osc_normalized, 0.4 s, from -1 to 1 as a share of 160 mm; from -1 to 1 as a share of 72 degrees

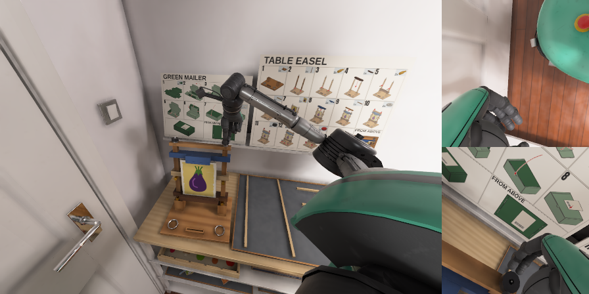R 484 -372 1162, -12 18 -98, 68 -70 -21, 31, tips 15 23 124, 23 69 125, 6 69 125, -10 41 60, -22 40 54. L 4 360 482, -68 16 -72, -73 -9 67, 25, tips 15 -27 124, 21 -67 126, 4 -66 125, -12 -68 122, -27 -70 109. Base. Head -36 31. Camera 84 -52 1450, 68 -50 -53, -59 -81 1

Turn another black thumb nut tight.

[0.003, 0.008, 0.003, 0.062, -0.037, 0.592, 0.37, 0.000, 0.000, 0.000, 0.000, 0.000, 0.000, 0.000, 0.000, 0.000, 0.001, 0.001, 0.006, -0.004, 0.001, 0.007, 0.000, 0.000, 0.000, 0.000, 0.000, 0.000, 0.48, 0.000, 0.000, 0.000, 0.000, 0.000, 0.000, 0.000, 0.000, 0.000, 0.000, 0.000, 0.000, 0.000, 0.000, 0.000, 0.000, 0.000, 0.000, 0.000, 0.000]
